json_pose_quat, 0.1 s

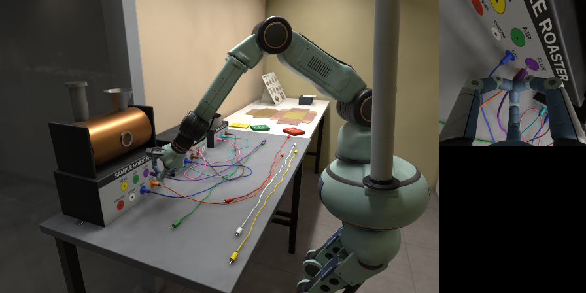R 594 287 96, 62 -1 -79, 36 -88 30, 1, tips 0 -7 133, 7 4 130, -6 7 133. Base. Camera 4 1033 534, 40 -85 -34, -91 -42 -1
{"arm": {"position": [0.594, 0.287, 0.096], "rotation": [0.085, 0.918, 0.225, 0.315], "gripper": 0.001, "thumb": [0.000, -0.007, 0.133], "index": [0.007, 0.004, 0.130], "middle": [-0.006, 0.007, 0.133]}, "base": [0.000, 0.000, 0.000]}

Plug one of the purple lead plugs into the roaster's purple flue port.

{"arm": {"position": [0.595, 0.287, 0.096], "rotation": [0.091, 0.926, 0.207, 0.302], "gripper": 0.000, "thumb": [0.000, -0.002, 0.130], "index": [0.005, 0.003, 0.128], "middle": [0.000, 0.000, 0.127]}}
